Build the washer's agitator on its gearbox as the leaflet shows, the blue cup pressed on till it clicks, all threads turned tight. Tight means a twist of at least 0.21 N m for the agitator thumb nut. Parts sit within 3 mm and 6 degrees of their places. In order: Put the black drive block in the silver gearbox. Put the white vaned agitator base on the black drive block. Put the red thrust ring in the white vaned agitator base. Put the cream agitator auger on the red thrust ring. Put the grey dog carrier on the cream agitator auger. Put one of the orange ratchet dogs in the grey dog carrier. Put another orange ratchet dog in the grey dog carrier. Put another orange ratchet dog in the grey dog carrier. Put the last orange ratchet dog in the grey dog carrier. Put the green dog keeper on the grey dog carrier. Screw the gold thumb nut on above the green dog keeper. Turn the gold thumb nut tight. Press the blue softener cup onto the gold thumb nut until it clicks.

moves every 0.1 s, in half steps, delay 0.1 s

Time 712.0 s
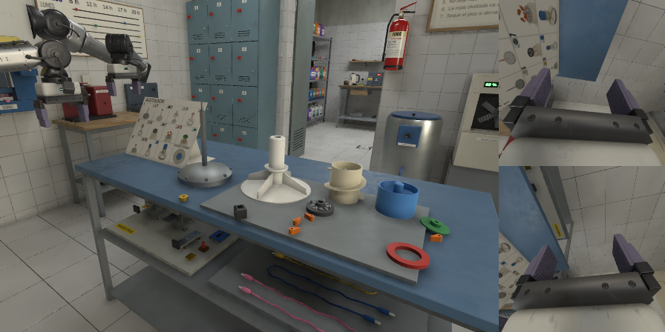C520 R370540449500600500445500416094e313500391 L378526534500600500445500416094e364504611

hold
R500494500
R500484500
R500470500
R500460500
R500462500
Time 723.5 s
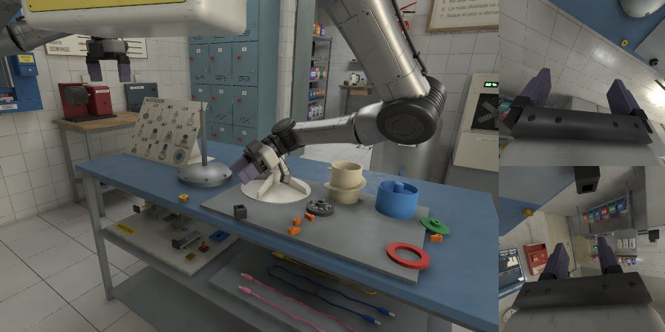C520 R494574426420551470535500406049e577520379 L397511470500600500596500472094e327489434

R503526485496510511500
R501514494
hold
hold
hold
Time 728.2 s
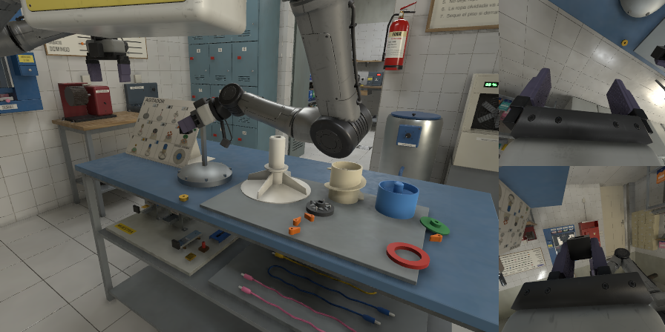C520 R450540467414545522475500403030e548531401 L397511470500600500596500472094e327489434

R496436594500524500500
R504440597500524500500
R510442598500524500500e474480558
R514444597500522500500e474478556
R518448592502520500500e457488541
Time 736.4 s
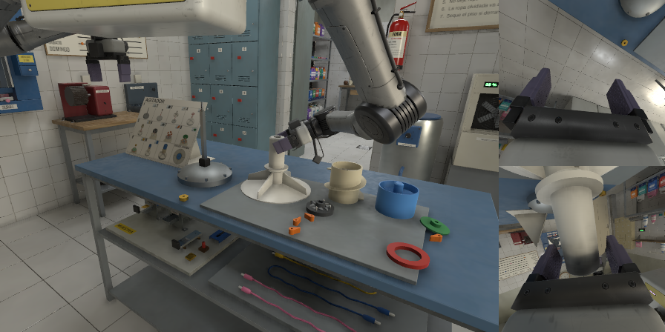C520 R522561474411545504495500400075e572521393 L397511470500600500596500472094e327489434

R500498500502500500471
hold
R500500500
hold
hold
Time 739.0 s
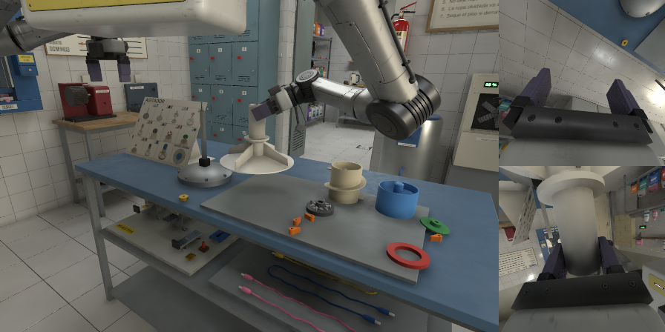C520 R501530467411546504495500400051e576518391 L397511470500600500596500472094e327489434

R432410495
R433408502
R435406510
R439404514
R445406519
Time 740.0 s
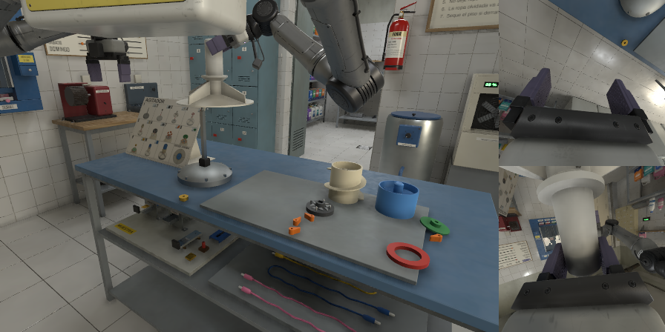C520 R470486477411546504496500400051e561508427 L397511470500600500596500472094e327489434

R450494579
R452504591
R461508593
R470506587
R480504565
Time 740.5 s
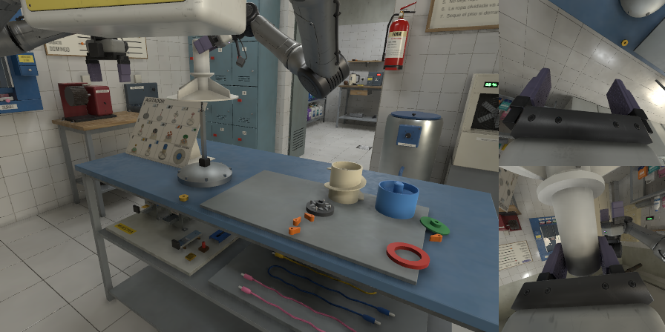C520 R458487499411546503497500400051e545502441 L397511470500600500596500472094e327489434

R490502543
R496502521
hold
hold
R502498500500500502500
hold
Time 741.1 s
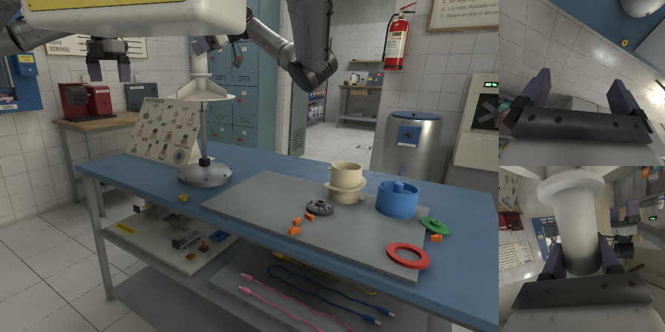C520 R456487505411546504496500400051e542500444 L397511470500600500596500472094e327489434

R502500502
R502510502
R502522502500500502500
R500536500
R500544500
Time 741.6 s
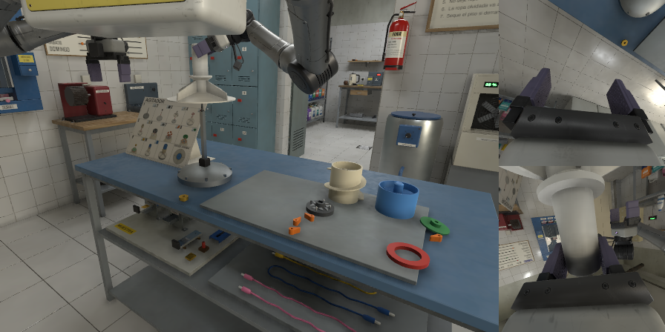C520 R456491505411545504496500400051e542502442 L397511470500600500596500472094e327489434

R500544502
R500540502
R500536500
R500536500
R502536500
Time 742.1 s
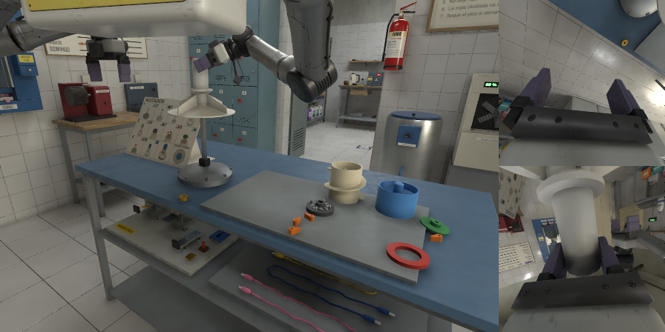C520 R456503505411545504496500400051e541507438 L397511470500600500596500472094e327489434

R500536500
R500546500
R500558500
R500572500
R500584502
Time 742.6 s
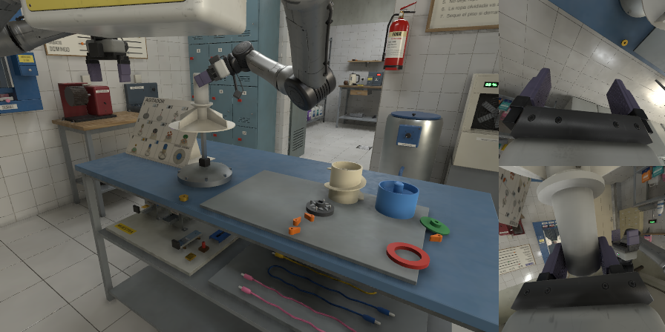C520 R456516505411545504496501400051e539512434 L397511470500600500596500472094e327489434

R502590500
R502584500
R502570500
R500550502
R500536502
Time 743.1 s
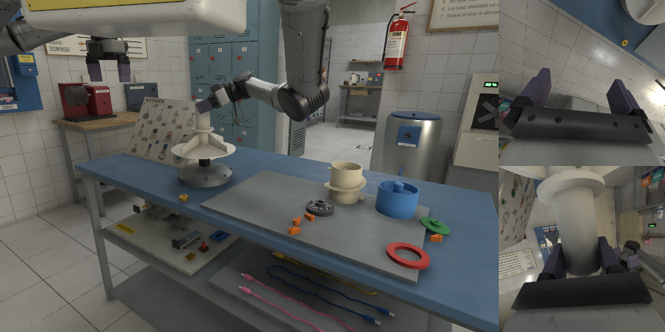C520 R456538505411545504496500400051e534518430 L397511470500600500596500472094e327489434

R500524500e498502500
R500512500
hold
R502498502
hold
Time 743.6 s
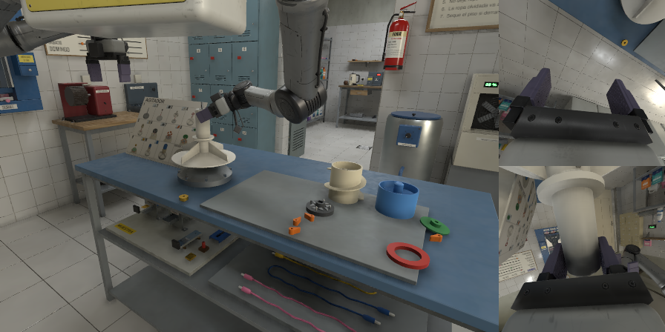C520 R456543505411545504496500400051e533518430 L397511470500600500596500472094e327489434

hold
R500502502
R500506502
R500506500
R500506500
R500508502
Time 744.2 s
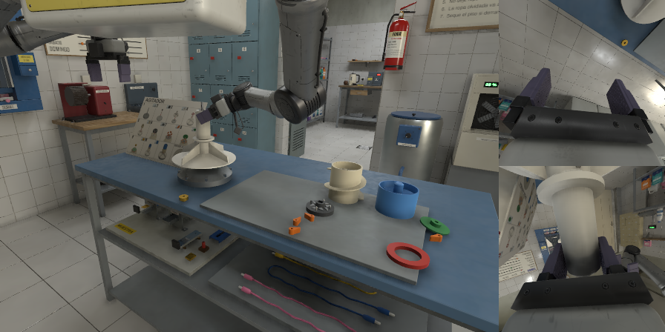C520 R456545505411545504496500400051e533518430 L397511470500600500596500472094e327489434

R500508502
R500508500
R500508500
R500508502
R500508502
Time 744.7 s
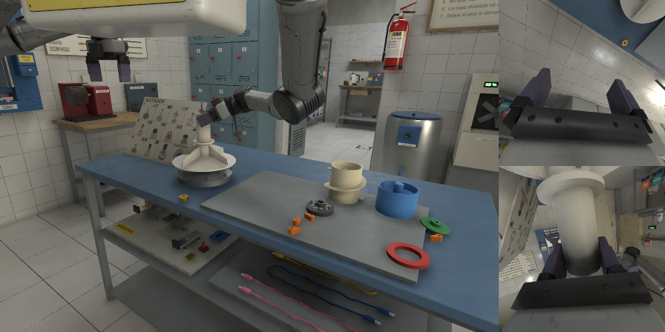C520 R456547505411545504496500400051e532519430 L397511470500600500596500472094e327489434

R500508500502500498500
R500508500
R502506502
R502506502
hold
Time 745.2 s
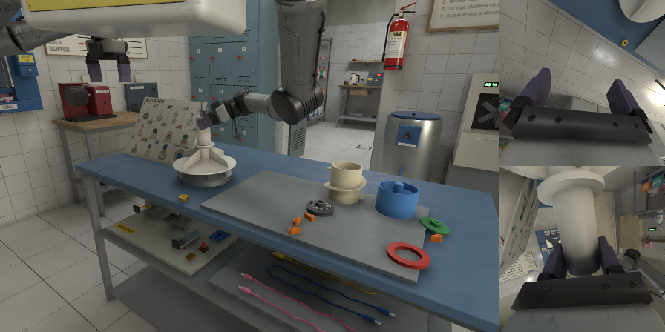C520 R456550505411546504496501400051e531519430 L397511470500600500596500472094e327489434

R500502502500502500521
hold
hold
hold
hold
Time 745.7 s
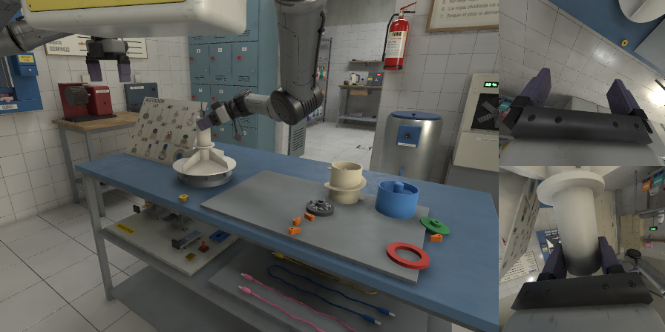C520 R456550505411545504495500400055e531519429 L397511470500600500596500472094e327489434

hold
hold
hold
hold
hold
R516494499
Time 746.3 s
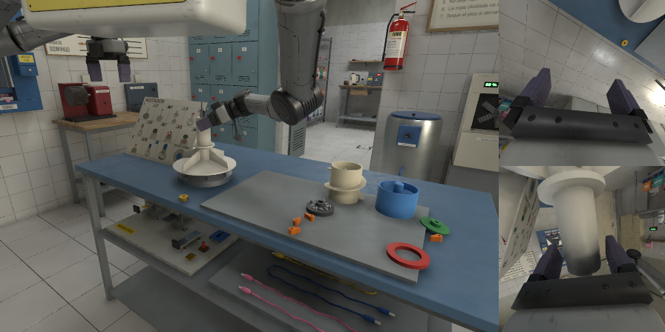C520 R457550505411545504495501400072e531519429 L397511470500600500596500472094e327489434

R534486498
R557478497
R568474495500498500500
R572484480501496494500
R567496465500494488522
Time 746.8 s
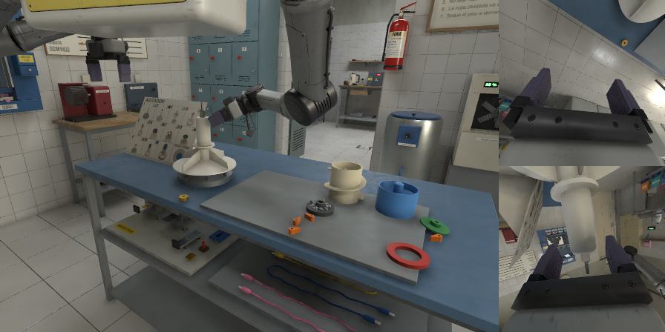C520 R471545503412547504497501400072e542519426 L397511470500600500596500472094e327489434

R560510452499490484500
R559516444500488480500e563494470
R561520437502488477500e569492465
R568522430501488475500
R571526423501486473500
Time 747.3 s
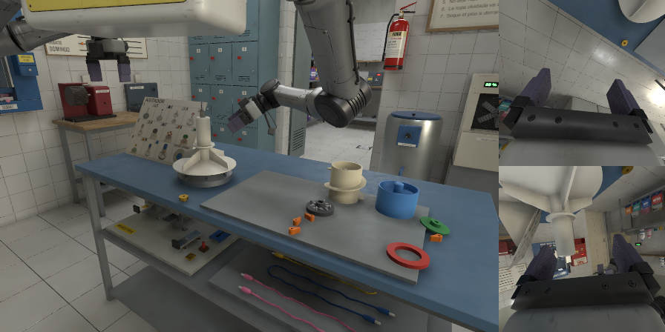C520 R488550488423563496506502400094e560518416 L397511470500600500596500472094e327489434

R577526420503484471500
R578526420503484471500
R578526420503486471500
R578526418503486475500
R578526418504484479500
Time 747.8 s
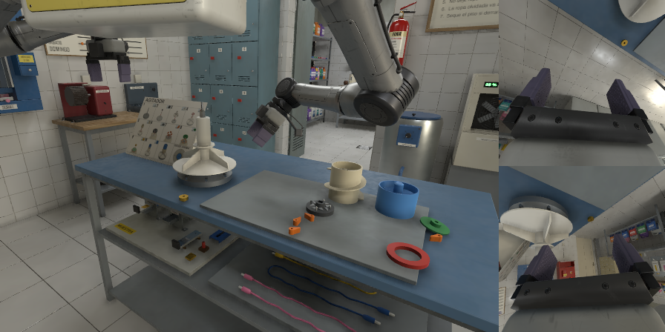C520 R509557466443581489520501402094e578513401 L397511470500600500596500472094e327489434

R578526418503484483500
R577526420503484485500
R575524421502486489500
R575524421501486494500
R576524418498484500500
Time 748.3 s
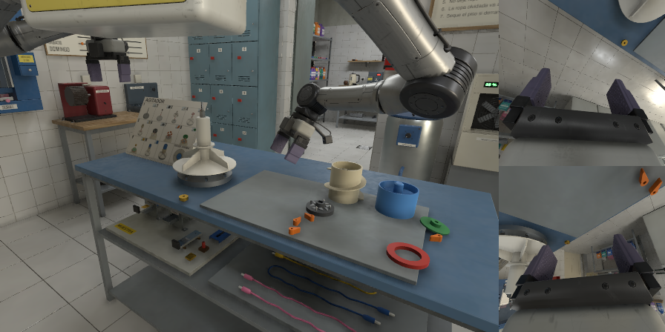C520 R530563444455588485534501406094e591505382 L397511470500600500596500472094e327489434

R574524419497484505500e541454437
R574524419497486507500
R572524419494486509500
R572524417490484514500
R570524420489484518500
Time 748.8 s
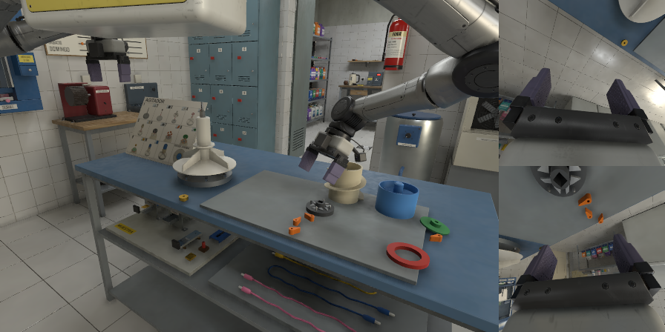C520 R550570422451583474547500412094e600494367 L397511470500600500596500472094e327489434

R572524417488486521500
R572524417486486523500
R572522417484484523500
R570522418482484524500
R570522418482486524500
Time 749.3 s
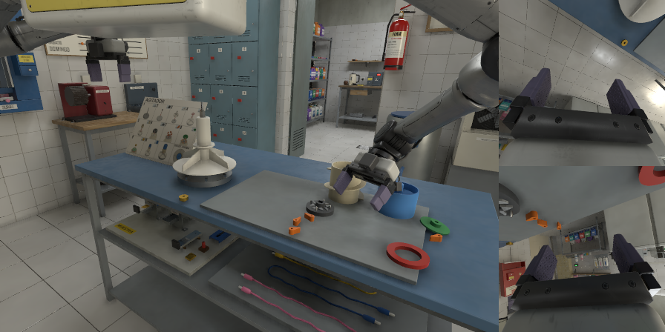C520 R569576399439567456559500419094e602490360 L397511470500600500596500472094e327489434

R570522418482486524500
R567520422483486519500
R558518432485486517500
R544514451488488512500
R527510468491492508500
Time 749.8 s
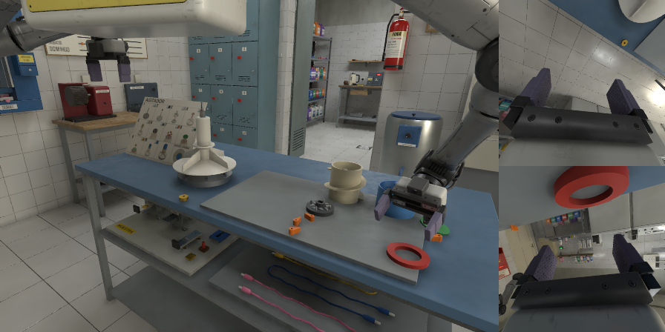C520 R586581380435548441567501426094e599494360 L397511470500600500596500472094e327489435

R513506485
R503502495498498500500
hold
hold
hold
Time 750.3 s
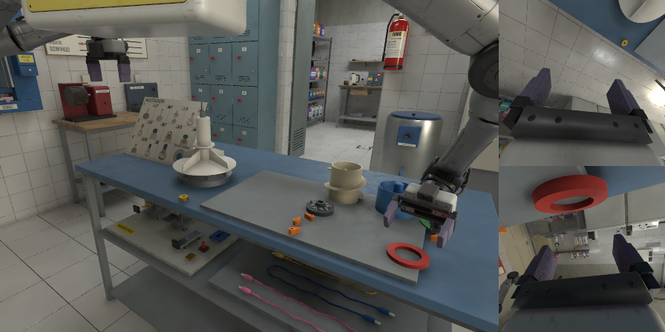C520 R587581378435545439569500427094e599495361 L397511470500600500596500472094e327489435

R500514502
R502530502
R501546504
R501552504
R500546502
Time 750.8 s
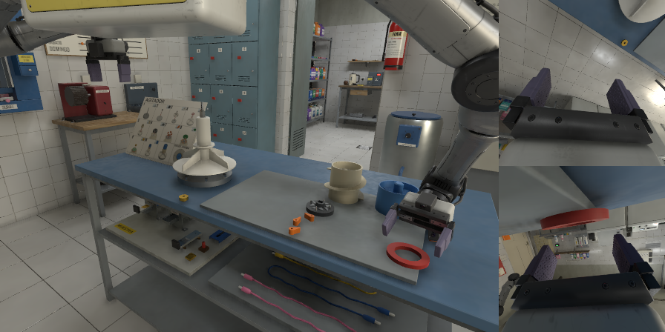C520 R588590379435545439568500427094e594503366 L397511470500600500596500472094e327489435

R500532500
R502516500
hold
R500500500
R500500500500500500485
hold
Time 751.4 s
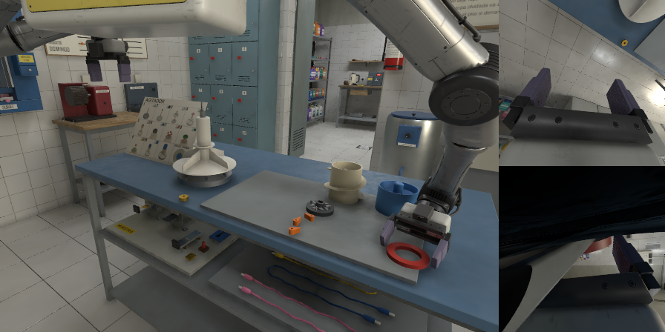C520 R588594379435545439569500427094e591507368 L397511470500600500596500472094e327489435

R500500500
hold
hold
hold
hold
R500500500500500500495
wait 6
R498484500
